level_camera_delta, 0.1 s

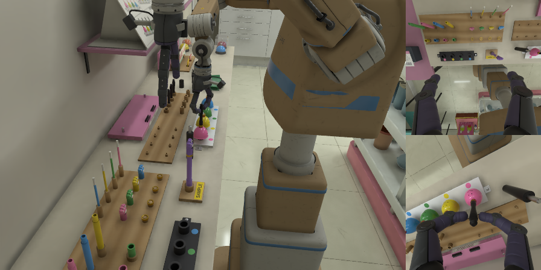R 11 548 1065, 0 100 0, -55 0 -83, 18, tips 0 -18 129, 0 17 130. L -61 269 637, 0 100 0, 10 0 99, 126, tips 0 75 146, 0 -74 147. Base. Camera 677, 2 52 85, 100 -3 0

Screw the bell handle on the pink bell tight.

R500500500500446500501t500500500i500501500 L500500500500500500500 B500500500
